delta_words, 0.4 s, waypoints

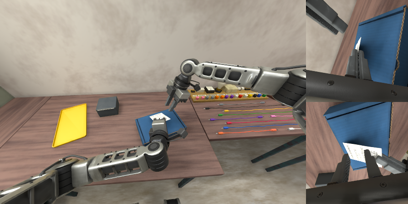R 83 375 359, -29 95 -9, 35 1 -94, 30. L 51 407 290, 19 43 88, 19 87 -46, 0. Base. Camera 539, 0 69 72, 100 0 0

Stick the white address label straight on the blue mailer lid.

R left 27 down 34 near 9 tipaway 2 ccw 1 tipright 3 close 4 L right 4 down 28 near 11 tipaway 0 close 1 B500500500
